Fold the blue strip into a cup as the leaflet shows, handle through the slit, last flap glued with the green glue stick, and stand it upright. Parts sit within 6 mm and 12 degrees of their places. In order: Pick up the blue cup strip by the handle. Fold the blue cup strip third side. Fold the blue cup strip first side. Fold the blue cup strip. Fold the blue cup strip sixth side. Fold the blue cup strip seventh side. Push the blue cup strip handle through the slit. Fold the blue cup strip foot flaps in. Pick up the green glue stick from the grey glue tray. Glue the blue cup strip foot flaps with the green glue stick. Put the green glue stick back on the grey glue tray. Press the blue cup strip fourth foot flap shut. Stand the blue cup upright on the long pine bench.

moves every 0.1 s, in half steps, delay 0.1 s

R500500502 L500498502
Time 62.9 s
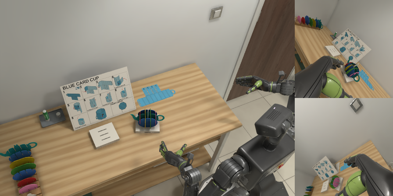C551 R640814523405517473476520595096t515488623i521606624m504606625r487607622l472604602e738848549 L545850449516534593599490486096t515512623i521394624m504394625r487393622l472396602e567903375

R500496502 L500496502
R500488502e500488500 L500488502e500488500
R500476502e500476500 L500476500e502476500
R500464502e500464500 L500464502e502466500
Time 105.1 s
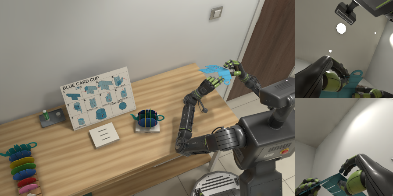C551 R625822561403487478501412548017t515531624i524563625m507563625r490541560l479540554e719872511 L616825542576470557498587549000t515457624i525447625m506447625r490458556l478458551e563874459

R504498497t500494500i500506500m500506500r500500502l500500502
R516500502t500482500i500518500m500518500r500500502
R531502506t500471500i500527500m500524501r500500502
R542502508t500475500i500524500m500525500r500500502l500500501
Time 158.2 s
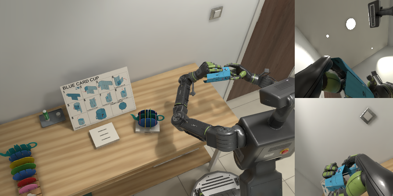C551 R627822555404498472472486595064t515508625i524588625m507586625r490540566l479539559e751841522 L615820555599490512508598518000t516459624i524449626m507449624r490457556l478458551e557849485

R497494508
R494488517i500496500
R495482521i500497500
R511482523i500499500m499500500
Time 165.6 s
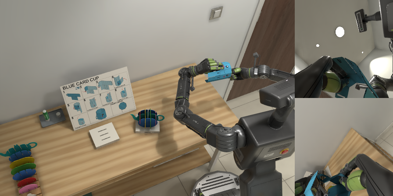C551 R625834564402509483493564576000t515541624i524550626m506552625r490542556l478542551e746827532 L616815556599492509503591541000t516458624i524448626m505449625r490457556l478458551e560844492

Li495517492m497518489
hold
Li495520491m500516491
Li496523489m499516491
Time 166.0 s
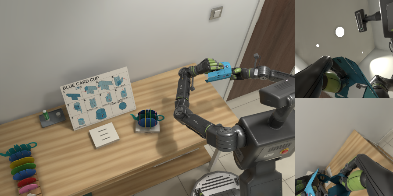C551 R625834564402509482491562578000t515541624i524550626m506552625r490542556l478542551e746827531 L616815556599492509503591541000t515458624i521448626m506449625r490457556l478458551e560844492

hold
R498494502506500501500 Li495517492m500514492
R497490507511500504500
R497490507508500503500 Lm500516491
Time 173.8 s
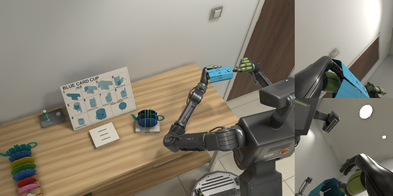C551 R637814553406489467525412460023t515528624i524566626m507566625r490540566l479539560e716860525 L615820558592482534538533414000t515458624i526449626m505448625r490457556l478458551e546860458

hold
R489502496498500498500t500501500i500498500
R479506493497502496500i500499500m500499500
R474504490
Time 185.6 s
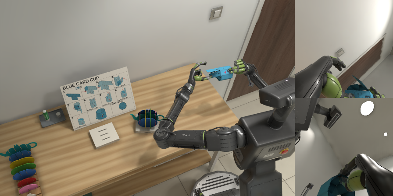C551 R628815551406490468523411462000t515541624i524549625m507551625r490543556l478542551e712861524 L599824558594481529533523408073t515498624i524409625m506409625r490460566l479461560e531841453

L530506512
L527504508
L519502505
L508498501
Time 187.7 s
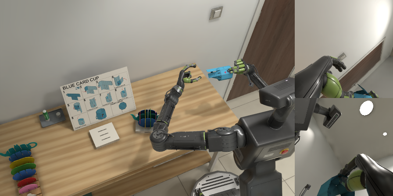C551 R628815551406489468523409464000t515541624i524549625m507551625r490543556l478542551e712861524 L580821551594481529533523408062t515491624i524415625m506414625r490460566l479461560e525830443

R512498525459506496500 L464502487500492500500t500499500i500501500m500501500r500500501l500501500
R512498525457504496500 L468500488500486500500t500491500i500505500m500505500r500500499l500500499
R512500525457504494500 L470498488500484500500t500504500i500499500m500500501r500500501l500500501
R510500525457506494500 L470498488500482500500
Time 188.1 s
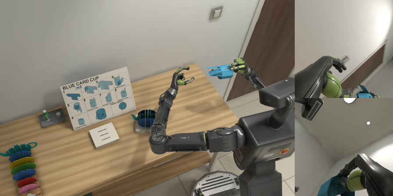C551 R630815557404484476518402493000t515541624i524549625m507551625r490543556l478542551e716866519 L571823548592481534538523410054t515486624i524418625m506417625r490460566l479461559e524828437

R510498525457506494500 L472498490502484500500m500499500
R510498525457506496500 L472498490502484500500
R510498525457506496500 L472498490500484500500
R510498525457506494500 L472498490500484500500
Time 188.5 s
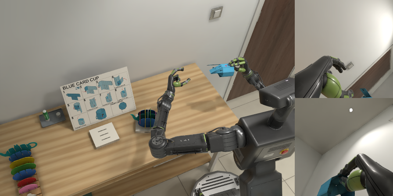C551 R631815563403482485514404524000t515541624i524549625m507551625r490543556l478542551e721869515 L563823547587481546549523416057t515489624i524417625m506417626r490460567l478461560e524827432

R511496523457506494500 L472496490500484500500
R511496523459506494500 L472498490500482500500
R510496525459506494500 L472498490500482500500
R510498525457506494500 L473498492500484500500
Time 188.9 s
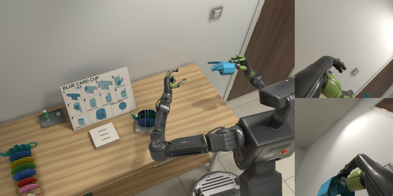C551 R633814569402483495512416553000t515541624i524549625m507551625r490543556l478542551e727870512 L556823545580481556560523423057t515490624i524417625m506417625r490460567l478461560e524826427

R510498525457506496500 L473496492500484500500
R510498525457506496500 L481496493500488500500
R510496525459506494500 L493496495
R510496525459506494500
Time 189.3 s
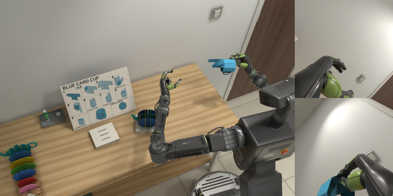C551 R634814575401486504512438577000t515541624i524549625m507551625r490543556l478542551e731869511 L550823544573481565568523430057t515490624i524417625m506417625r490460567l478461560e524824424

R510496525457506494500t508535480e519472521
R507496519467504495500e517474522
Re508486511 L502498498
R504498501496500499500
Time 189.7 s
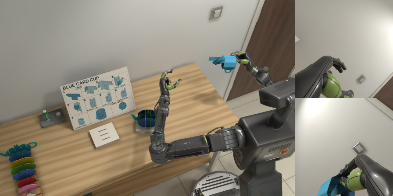C551 R635814581401492511513462592000t515541624i524549625m507551625r490543556l478542551e735864515 L550823544573481565568523430057t515490624i524417625m506417625r490460567l478461560e524824424

hold
hold
R502498498 B500501500
B499505499
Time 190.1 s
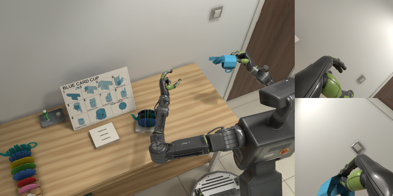C551 R636814581401493511512464592000t515541624i524549625m507551625r490543556l478542551e735863516 L549823544573481565568523430057t515490624i524417625m506417625r490460567l478461560e524824424

B497511498
B495518496
B494524495
B493529494
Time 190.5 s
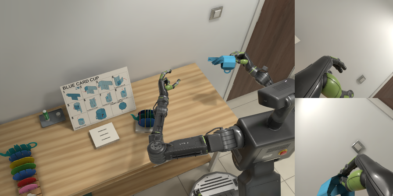C551 R633814580401493511513464592000t515541624i524549625m507551625r490543556l478542551e732863513 L547823543574481565568523430057t515490624i524417625m506417625r490460567l478461560e520824422

B492534493
B491539492
B489544491
B488548490
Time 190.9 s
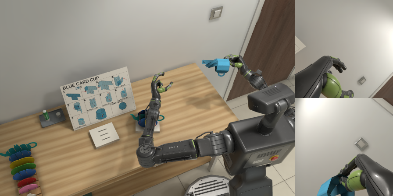C551 R623814572401493513515464592000t515541624i524549625m507551625r490543556l478542551e720863504 L536823537575481563566523429057t515490624i524417625m506417625r490460567l478461560e507824418

B488552490
B487555489
B486558488
B485561487
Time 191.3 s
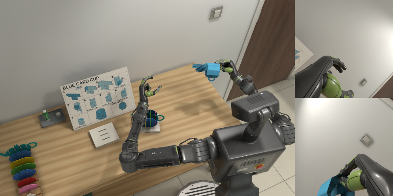C551 R607814562402493517518464592000t515541624i524549625m507551625r490543556l478542551e702863490 L519823530577481561564523427057t515490624i524417625m506417625r490460567l478461560e486824411

B485564487
B485564487
B485565487
B484565487
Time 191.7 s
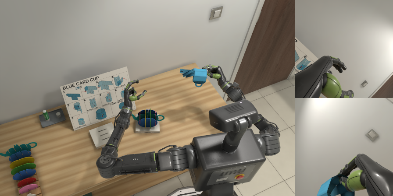C551 R587814550402493520521464591000t515541624i524549625m507551625r490543556l478542551e680863475 L498823521579481558561523424057t515490624i524417625m506417625r490460567l478461560e461824404

B484565487
B485564487
B485563487
B485562488
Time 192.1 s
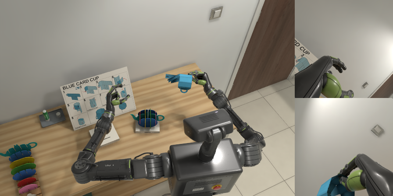C551 R566814538403493524525464590000t515541624i524549625m507551625r490543556l478542551e656863460 L476823513581481555558523422057t515490624i524417625m506417625r490460567l478461560e434824397

B486559488
B487556488
B488552489
B489548491
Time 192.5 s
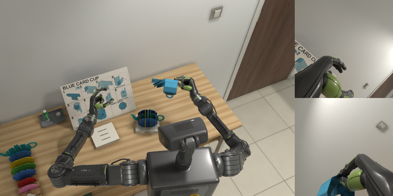C551 R546814528404493528528464589000t515541624i524549625m507551625r490543556l478542551e633863446 L455823506583481552555523420057t515490624i524417625m506417625r490460567l478461560e409824393

L506496499 B489544491
B490539492
B492534493
B493529494
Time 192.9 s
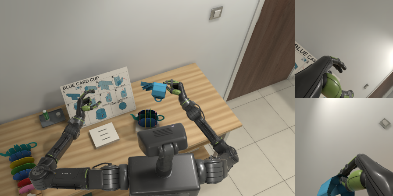C551 R532814521405493531531464588000t515541624i524549625m507551625r490543556l478542551e616863437 L440823502585481549553523418057t515490624i524417625m506417625r490460567l478461560e391824389

B494524495
B495518496
B497512498
B499506499
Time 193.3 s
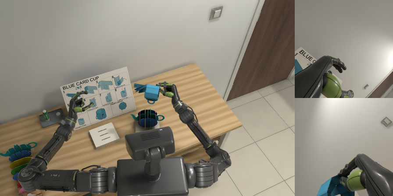C551 R523814518406493532532464588000t515541624i524549625m507551625r490543556l478542551e607863432 L431823500586481548551523417057t515490624i524417625m506417625r490460567l478461560e381824388

hold
hold
hold
hold
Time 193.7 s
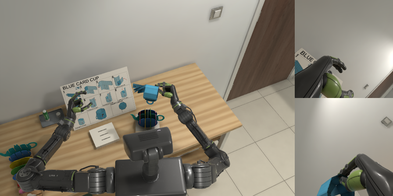C551 R523814518406493532532464587000t515541624i524549625m507551625r490543556l478542551e605863431 L430823500586481548551523417057t515490624i524417625m506417625r490460567l478461560e379824388

R499496496 L499498496
R502498498
L510498501500502502500
L521502505499504504500
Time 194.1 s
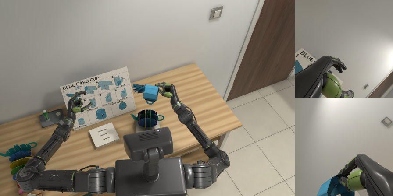C551 R522814517406493532532464587000t515541624i524549625m507551625r490543556l478542551e605863432 L430823500586481548551523417057t515490624i524417625m506417625r490460567l478461560e379824388

L530506510497506507500e508528513
L534510513496506511500e510536515
L533512517496504513500e512540516
L529512522494500513500e517548518
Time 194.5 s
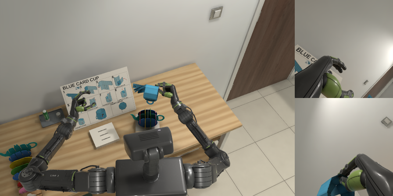C551 R522814518406493532532464587000t515541624i524549625m507551625r490543556l478542551e605863431 L436825502588486545547523415057t515490624i524417625m506417625r490460567l478461560e380829390

L522516527492494515500e523556517
L507520533492488515500e527562516
L485522539490478514500
L461524540489468510500e538570511
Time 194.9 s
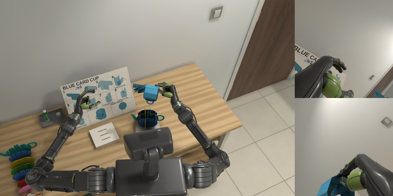C551 R522814517406493532532464587000t515541624i524549625m507551625r490543556l478542551e605863432 L440829508588498548547524415057t515490624i524417625m506417625r490460567l478461560e385840394

L435526540489458508500e543570506
L410530533486448502500e549570503
L388534520486442498500e552570498
L371538505487438494500e554566496
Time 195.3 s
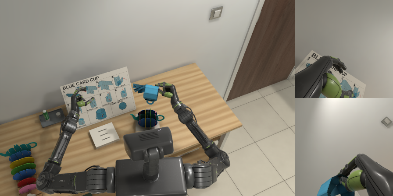C551 R522814517406493532532464587000t515541624i524549625m507551625r490543556l478542551e605863431 L425836518569508571569520431057t515490624i524417625m506417625r490460567l478461560e394855395

L363546486488434490500e553560492
Rm498481488 L364550467488434488500e553554490
L370552452488436488500e551548491
L384550442490442489500e547540491
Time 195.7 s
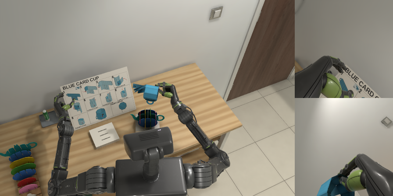C551 R522814517406493532532464587000t515541624i524549625m506551625r490543556l478542551e605863431 L394846517530514594595509469057t515490624i524417625m506417625r490460567l478461560e404867393

L404546439493448491500e541532492
L427538444493458493500e534524495
L451528457495470495500e526518496
L474514472497482496500
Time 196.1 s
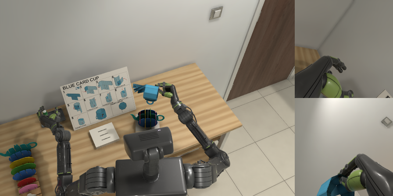C551 R522814517406493532532464587000t515540624i524549625m506551625r490543556l478542551e605863431 L370857505493520598600501507057t515490624i524417625m506417625r490460567l478461560e413874390

L490504487
L500498498500498500500
hold
hold
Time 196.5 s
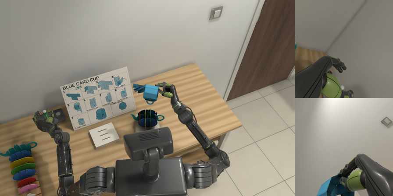C551 R522814517406493532532464587000t515540624i524549625m506551625r490543556l478542551e605863431 L366859501485521597599500515057t515490624i524417625m506417625r490460567l478461560e415876390

hold
hold
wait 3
L498524500
L492552503
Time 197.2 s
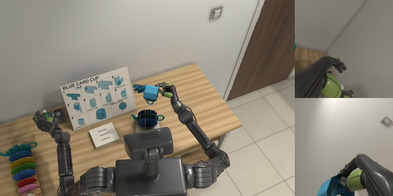C551 R522814517406493532532464587000t515540624i524549625m506551625r490543556l478542551e605863431 L366860501485521597599500515057t515490624i524417625m506417625r490460567l478461560e415876390

L490564503e520514501
L490562503e520512501
L490564501e523512507
L490562501e528512512
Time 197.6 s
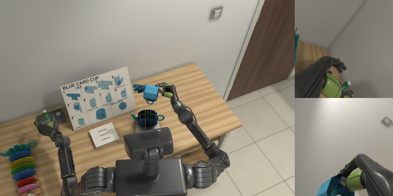C551 R522814518406493532532464587000t515540624i524549625m506551625r490543556l478542551e605863432 L364874502486521597599500515057t515490624i524417625m506417625r490460567l478461560e419879390

L488562502e529510516
L490558503e527508520
L496536503e518506514
hold
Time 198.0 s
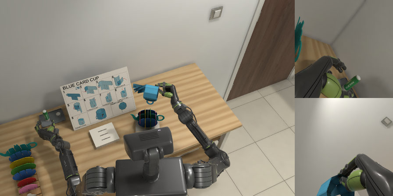C551 R522814518406493532532464587000t515540624i524549625m506551625r490543556l478542551e605863431 L361887503486521597599500515057t515490624i524417625m506417625r490460567l478461560e425881393

hold
hold
hold
L500498498
L495502507t500494500i500505500m500505500
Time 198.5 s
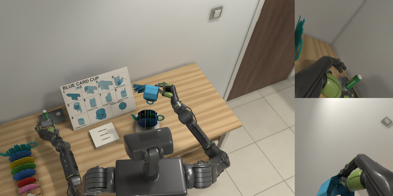C551 R522814517406493532532464587000t515540624i524549625m506551625r490543556l478542551e605863432 L361888503485521597599500515057t515490624i524417625m506417625r490460567l478461560e426881394

L487508524
L483516537i500505500m500505500
L481518539t500496500i500505500m500505500
L485516537t500496500
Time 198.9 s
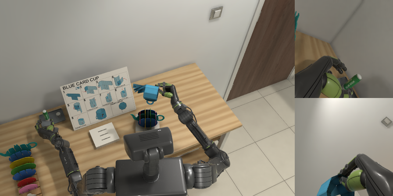C551 R523814517406493532532464587000t515540624i524549625m506551625r490543556l478542551e605863432 L359890508485521597599500515047t515484624i524422625m506422625r490460567l478461560e427880400

L490510532t500496500m500503500r500500499l501500499
L494506531t501484497i499508499m500508498r500500497l501500497
L496504529t500496499i500503499m500503499r500500499l500500499
L499502522t499503500i500499500m500498500r500500501l500500501e521484547
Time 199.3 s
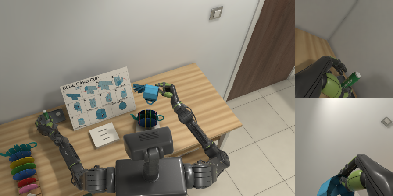C551 R522814518406493532532464587000t515540624i524549625m506551625r490543556l478542551e605863431 L356894516485521597599500515035t516478624i524427625m506428625r490460565l479461559e429877412

L501500510
hold
hold
hold
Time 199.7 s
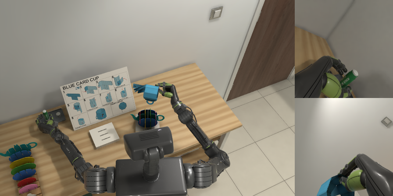C551 R523814518406493532532464587000t515540624i524549625m506551625r490543556l478542551e605863431 L355894519485521597599500515039t515480624i524426625m506426625r490460566l479461560e432875418

L502496498
L502496500
L499496506t500496500i500502500m500502500r500500499l500500499
L498496512t500498500r500500499
L502496512t500497500
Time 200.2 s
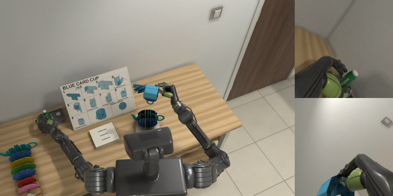C551 R523814517406493532532464587000t515540624i524549625m506551625r490543556l478542551e605863431 L355894520485521597599500515037t515479624i524427625m506427625r490460566l479461559e432874419

Lt500501500i500499500m500499500
Lt500497500i500501500m500502500
Li500504500m500504500r500500501l501500501
Lt500490500i500511500m500512500
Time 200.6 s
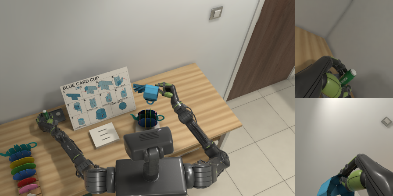C551 R523814518406493532532464587000t515540624i524549625m506551625r490543556l478542551e605863431 L355894522485521597599500515034t515477624i524428625m506428625r490460565l478461559e433873421

Rt507535480i493479489m499482489 Lt500490500i500511500m500511500
Lt500498500i500501500m500501500r500500499l500500499
Lt501495498i500499499m500500498r500500497l500500497
Lt501494498
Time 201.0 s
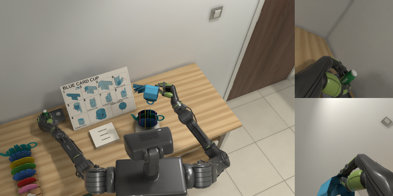C551 R523814518406493532532464587000t515540624i524549625m506551625r490543556l478542551e605863431 L355894522485521597599500515022t515472624i524435625m506435626r490460566l479461559e433873421

Lt500493499i499504500m500505499r500500497l501500497
Li499505499r500500497
Lr500500497l501500498
Li500503499r500500497l500500498
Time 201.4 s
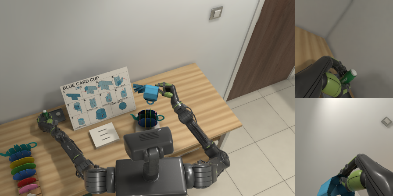C551 R523814518406493532532464587000t515540624i524549625m506551625r490543556l478542551e605863431 L355894522485521597599500515021t515471624i523436625m507435625r490460562l479461556e433873421

Ll500500498
Lr500499498l500499498
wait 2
L499496496r500499499l500499499
hold
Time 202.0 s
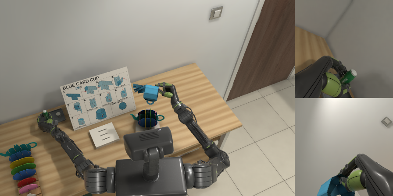C551 R523814518406493532532464587000t515540624i524549625m506551625r490543556l478542551e605863431 L355894522485521597599500515021t515471624i524436625m507435625r490460559l479460553e433873421

hold
Lt500493498r499499499
hold
L501488496
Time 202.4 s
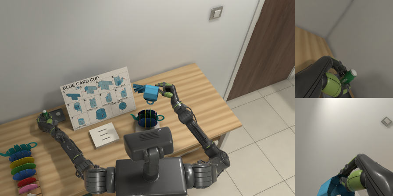C551 R523814518406493532532464587000t515540624i524549625m506551625r490543556l478542551e605863431 L355894521485521597599500515021t515471624i524436625m507435625r490459558l478459552e432873421

L501474494e503506492
L501462492
L506454489
L509444480
